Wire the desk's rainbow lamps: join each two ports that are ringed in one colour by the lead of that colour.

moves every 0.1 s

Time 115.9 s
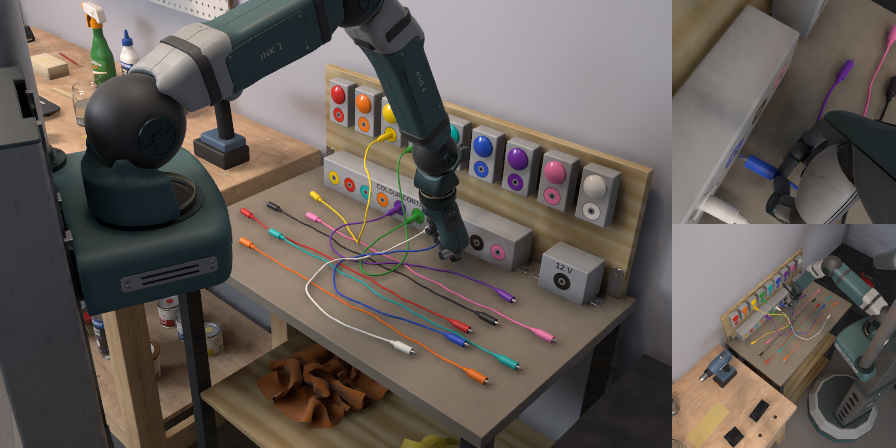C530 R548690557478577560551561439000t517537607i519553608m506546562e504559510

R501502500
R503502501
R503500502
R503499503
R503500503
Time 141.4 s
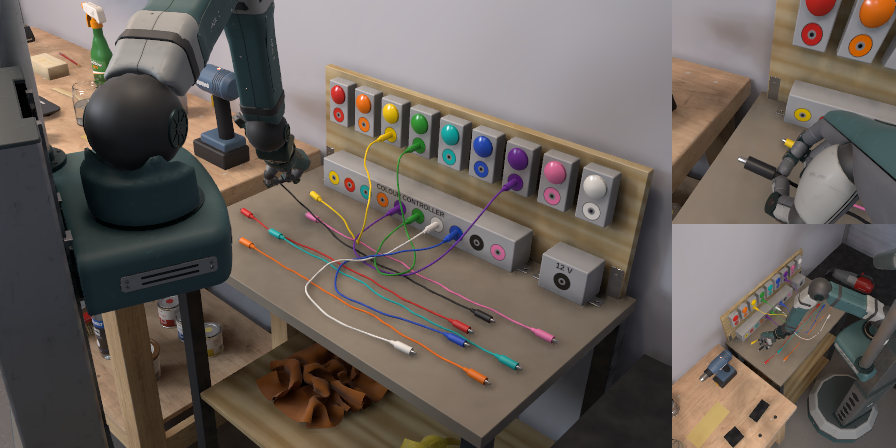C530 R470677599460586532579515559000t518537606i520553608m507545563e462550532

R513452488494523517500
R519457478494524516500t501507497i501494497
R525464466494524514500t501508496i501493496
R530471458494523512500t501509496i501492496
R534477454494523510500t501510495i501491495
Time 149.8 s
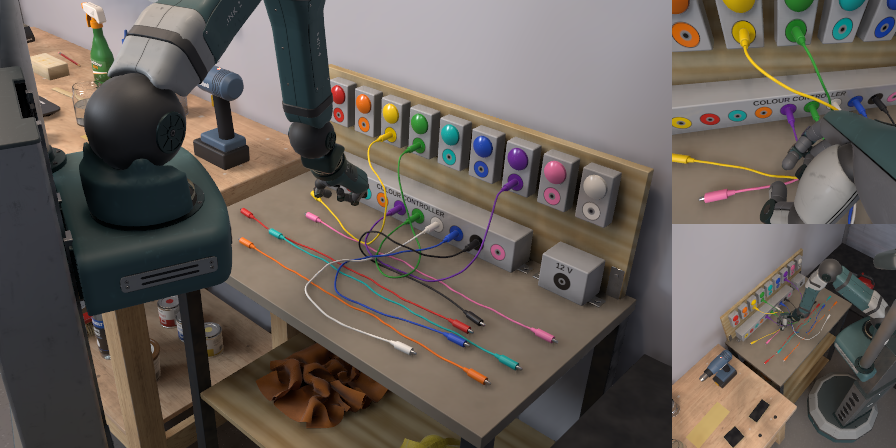C530 R498674577465582546593526525008t518530607i518564608m507544574e478541521

R488510568506480487500
R490511566506481486500
R490517560505483487500
R491524550504486489500
R494530532503492494500
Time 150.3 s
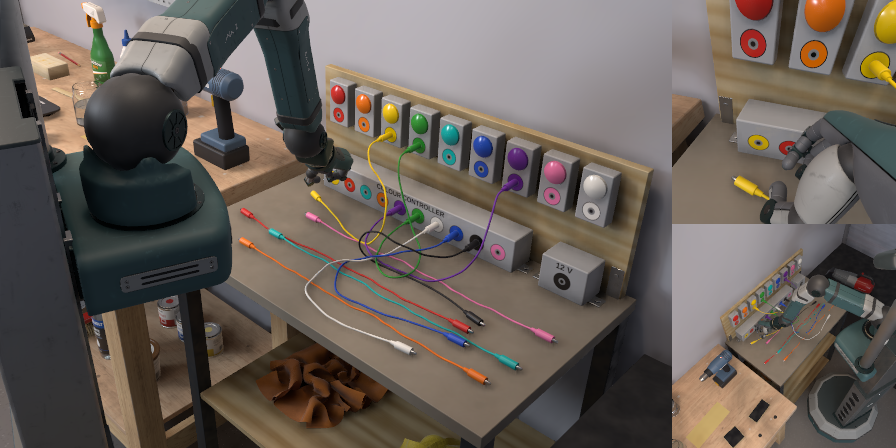C530 R492682607470586542583502555008t518530607i518564608m507544574e472558532

R497530516
R499520505
R500508501
hold
hold
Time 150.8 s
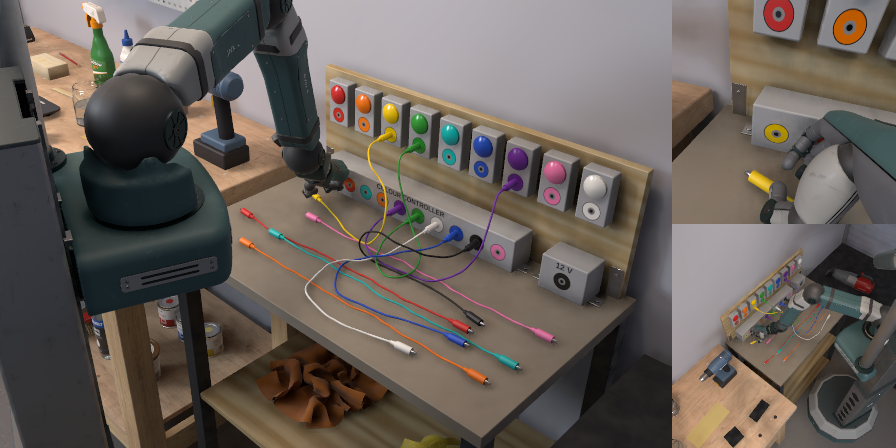C530 R491690612470586543582500557008t518530607i518564608m507544574e471568535

hold
hold
R501500499
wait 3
R500507500
R500514499
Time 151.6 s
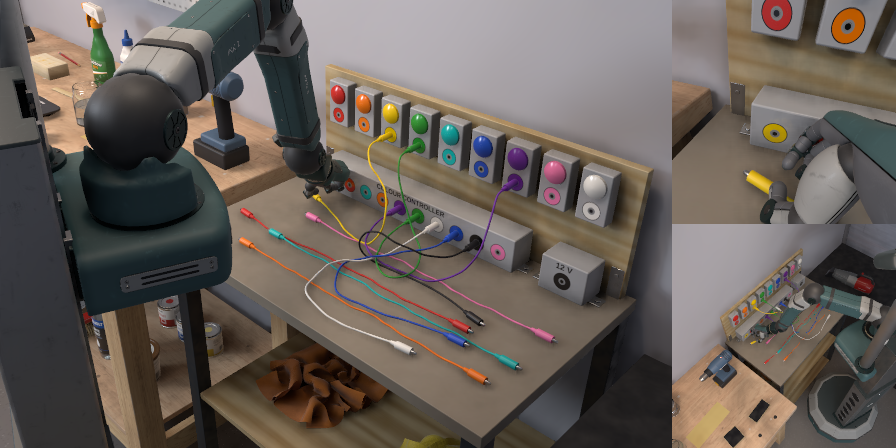C530 R491691611470586543582500557008t518530607i518564608m507544574e472568535

R500517499
R500515500
R499510499
hold
Ri500499500
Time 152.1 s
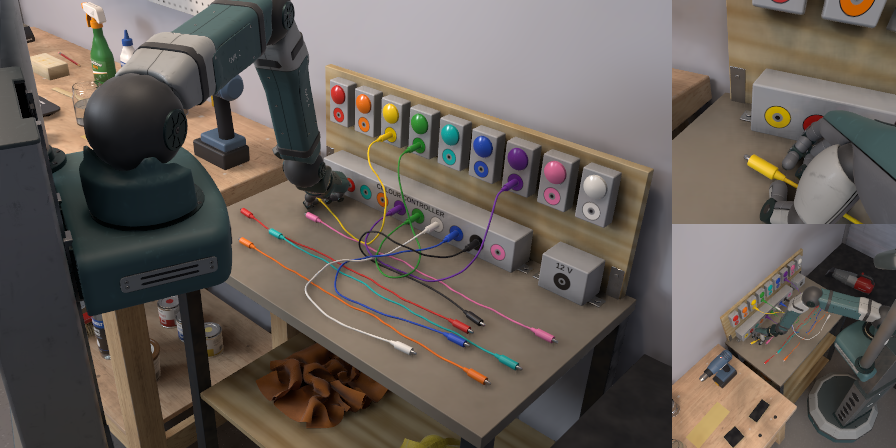C530 R491697611470585543582500557008t518531606i518564608m507544574e472574536

hold
Rt499505500i500495500
hold
Ri501495500
Ri501495500
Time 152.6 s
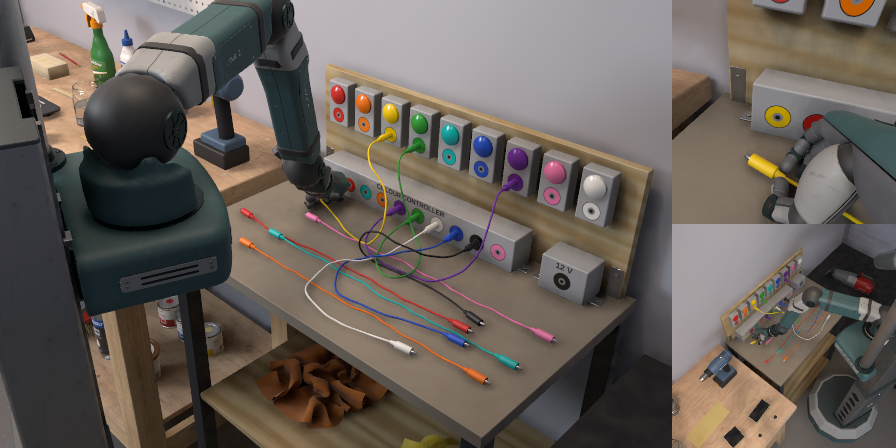C530 R491697611470585543582500557001t518535606i519558608m507544574e472574536

Ri501495500
Rt499502500i500495500
Rt500498500i499500500
Rt500502498i500498498m500500499
Rt501507496i502493496m500500497
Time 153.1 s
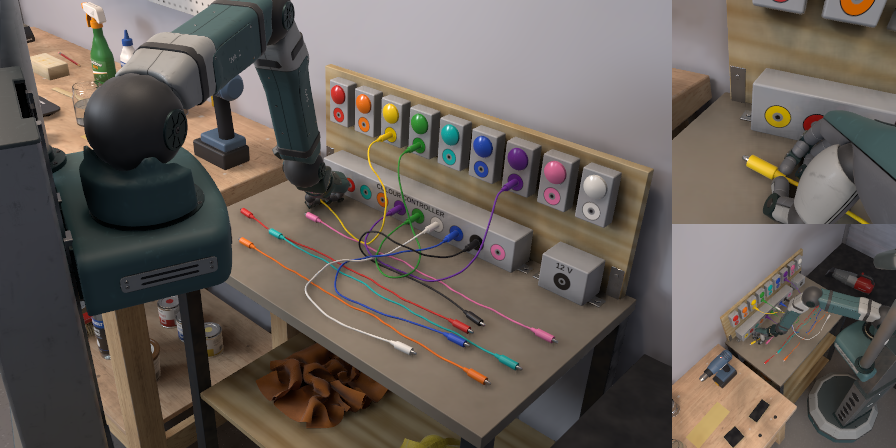C530 R491697611470585543582500557000t518536605i519554607m507544573e472574536

Rt501510495i502491495
R500500499t500507497i501493496m500500497
R499493499t500504499i500496498m500500497
R498485498t500503499m500500497
R497480498500499500500i500496499m500500497
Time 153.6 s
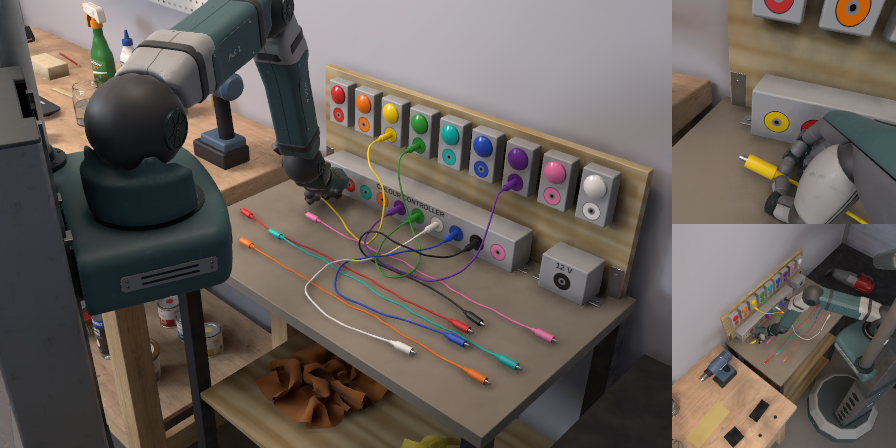C530 R491694611470585543582500557000t518536606i520553607m507544568e472571536

R497481497m500500497
R499488499t500504498m500500497
R500495500
Rm500500497
hold
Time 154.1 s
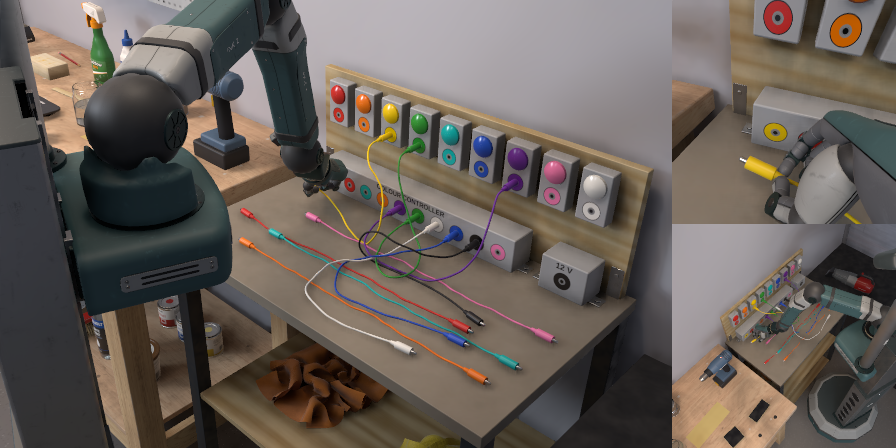C530 R490689610470586542582500558000t517536606i519553608m507544564e471566535

hold
Rm500501499
R498492498
R495477495500501501500
R494470494500505507500
R494478496498513515500
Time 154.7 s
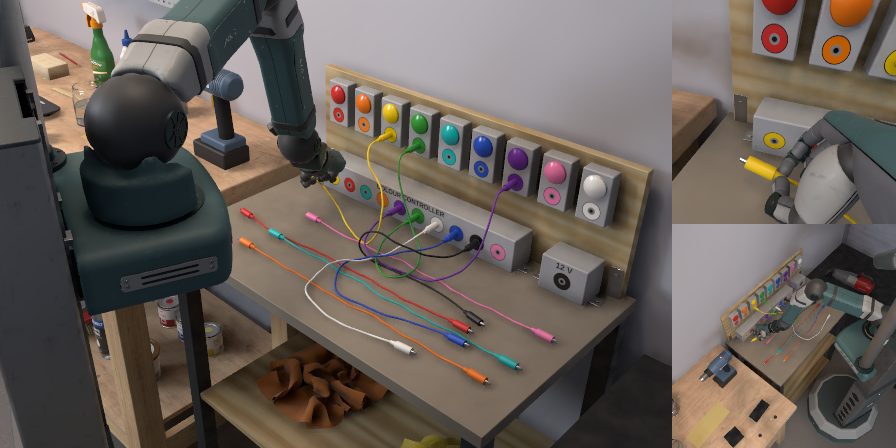C530 R488682609468585543583503555000t517536606i519553608m507545562e470559533

R496490499497518520500
R497498502497521522500
R498500502497522522500
R498501501496523521500t501505498i501495497
R498500501496523520500i501496498
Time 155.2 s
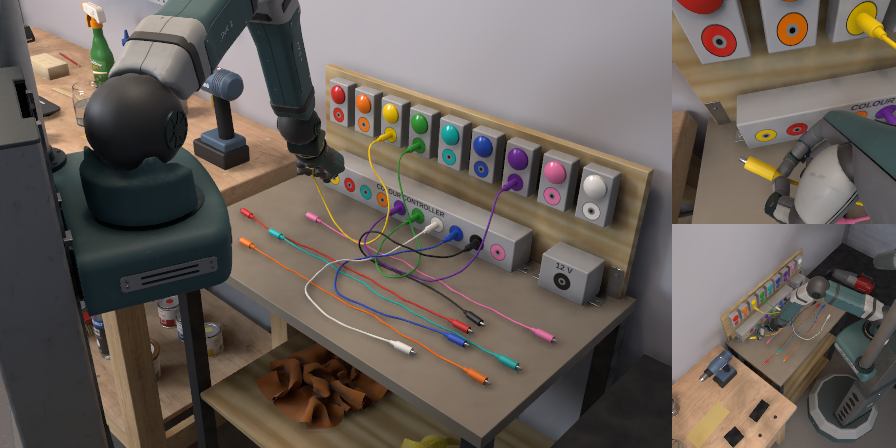C530 R486680609457573553590538522000t517536606i519553608m507545562e469555532

R497501501495524519500i501495497
R497500501495524518500i501496498
R497500501495525517500i501495498
R497500501494526516500t501506497i501494497
R497500501494526516500t501508497i501493496
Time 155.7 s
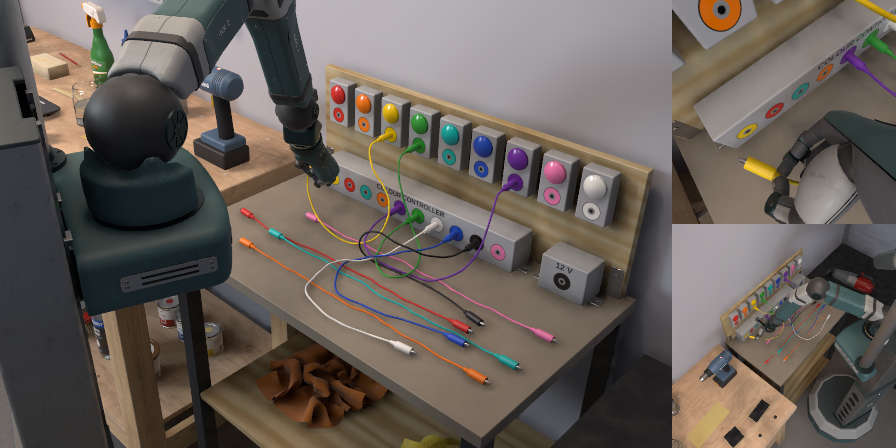C530 R485680610461565565574565480000t518536606i519553608m507545562e467555533

R496500501494527514500t501509496i501492495
R495500501493527513500t501510495i502491494
R498506504493523511500t501511495i502490494
R505518508495517507500
R510526511497510504500t501510495i502491495
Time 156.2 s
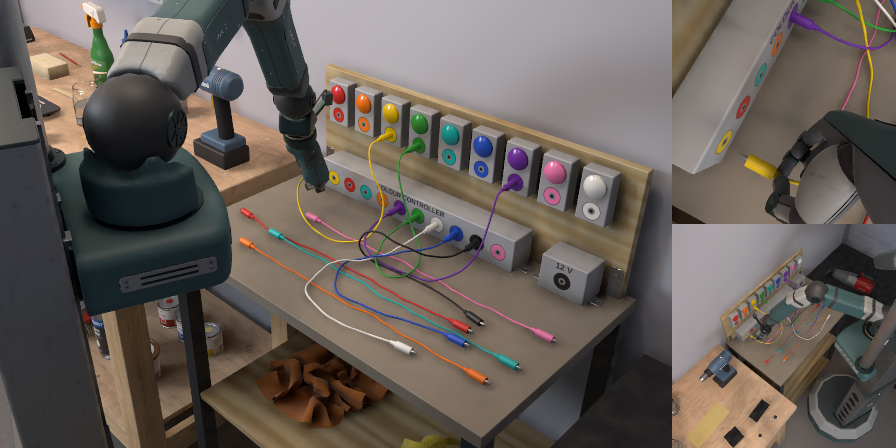C530 R484683612477566572544573447000t517537606i520552608m507545562e465559535

R512525512499504501500t501509495i501492495
R510516509t502510495i502491495
R505507504t502509495i502492495
Rt501505497i501494497
Ri501495497
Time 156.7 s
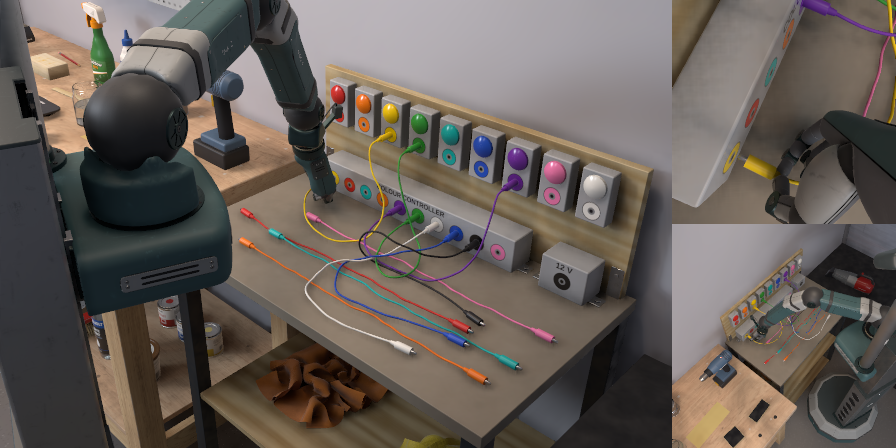C530 R488690616479566572541573445000t517537607i520553608m507545562e467569537

hold
hold
hold
hold
R499500500
hold
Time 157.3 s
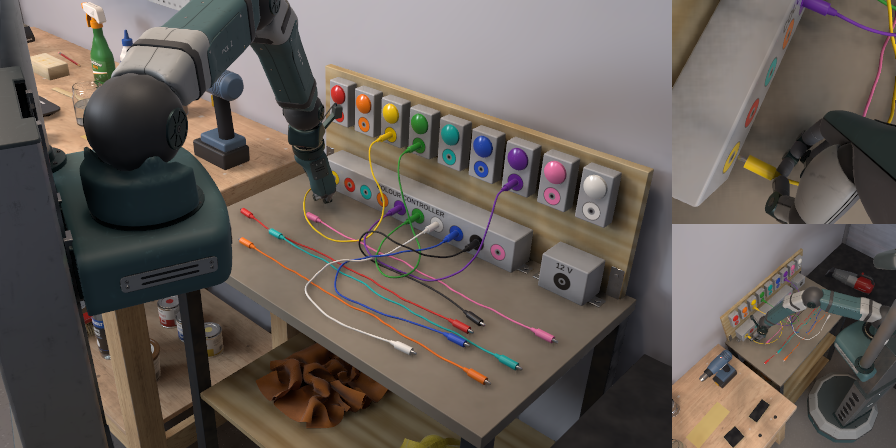C530 R488690616479566572541573445000t517537607i520553608m507545562e467569537

hold
hold
R501499500499499500500
R501499500497497500500
R502500501496496500500
R502500501496496500500
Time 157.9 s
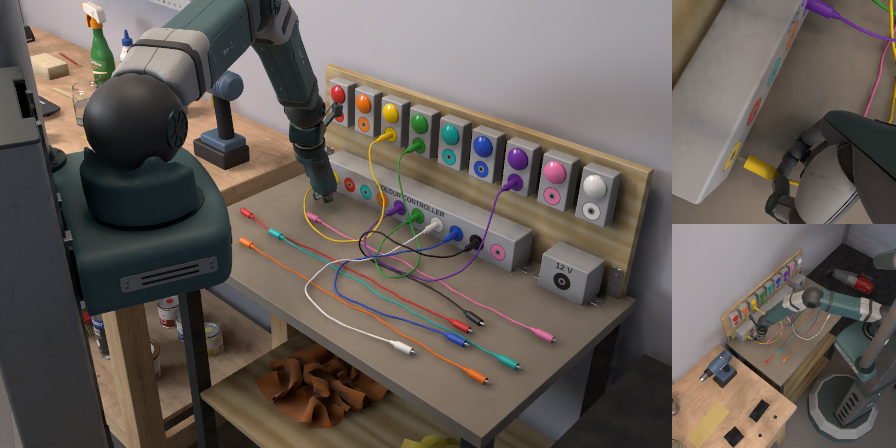C530 R488690616476568569543571444000t517537607i520553608m507545562e467569537

R502500502
R502499502
R503500503
R504500503
hold
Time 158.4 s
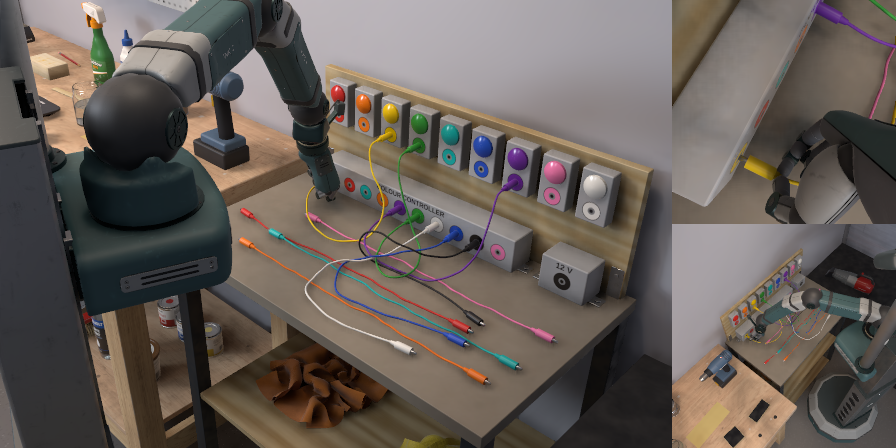C530 R489690617475570567544570444000t517537606i520552608m507545562e468571537

hold
Rt502507496i501493496
Rt502508496
R501499502t502510495i501491495
R502499503t502511495i501490494
R503499504t502511494
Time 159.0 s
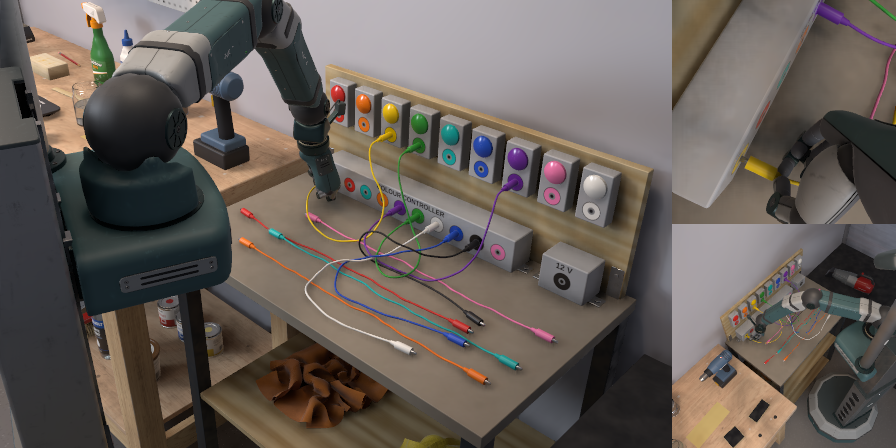C530 R490690618475570567544570444000t516537606i519552608m507545562e468572537

R504499505
R505499505
R505499506
R506499506
R506498507
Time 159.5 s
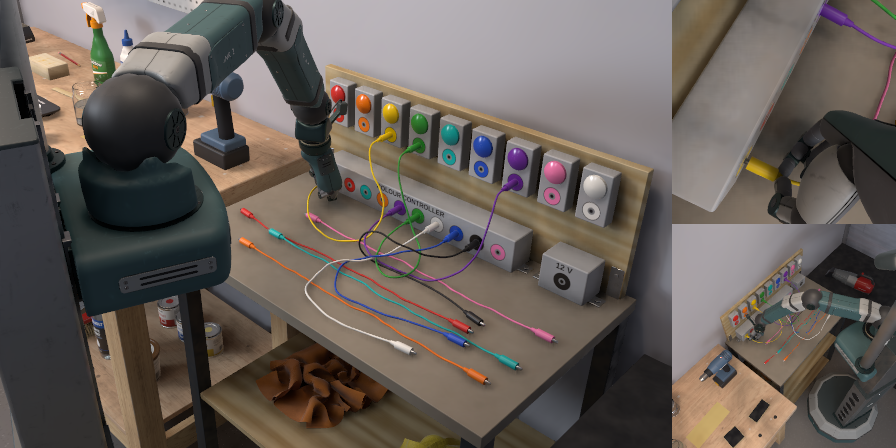C530 R490691618475570567544570443000t515537606i519553608m507545562e468573537

R507498507
R507498508
R506500507
R506499507
R505499506
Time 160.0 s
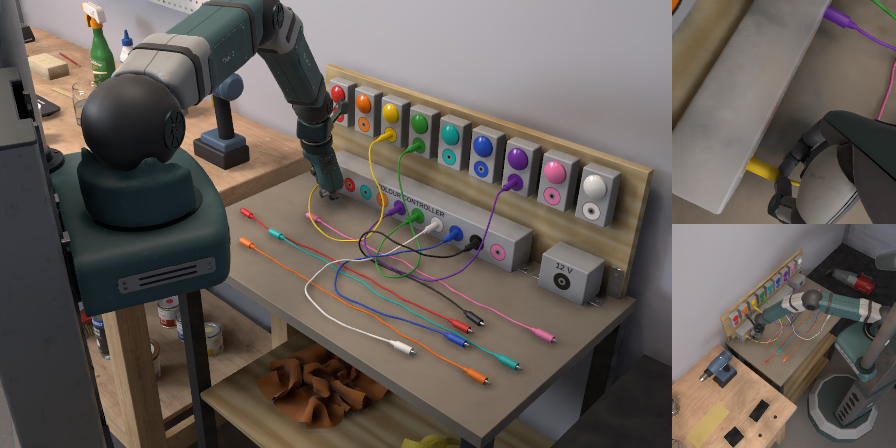C530 R491690619475570567544570443000t515537606i519552608m507545562e469575537

R503499504
R500499501
R499499500
R498499499
R499499499
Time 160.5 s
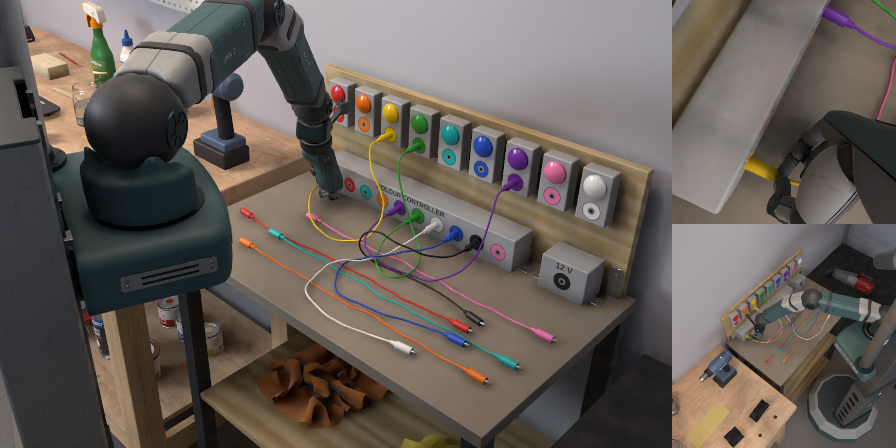C530 R491690619475570567544570444000t516537607i519552608m507545562e468573537

Rt503509495i502491495
Rt502506497i501494497
R499499500t502505497i501495497
hold
R500500500
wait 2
